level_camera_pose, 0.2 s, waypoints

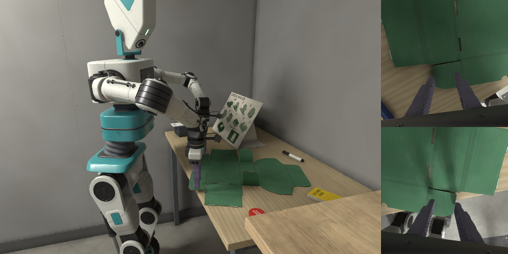R 17 524 933, 1 100 9, -13 9 -99, 46. L 59 525 1263, -1 100 -9, -13 -10 -99, 45. Base. Camera 1342, -1 29 96, 100 2 0
R504631483501600509487509401046 L515631566499600491487490401045 B500500500

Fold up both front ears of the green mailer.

R504635481501600508487508401047 L515635568499600491487491401045
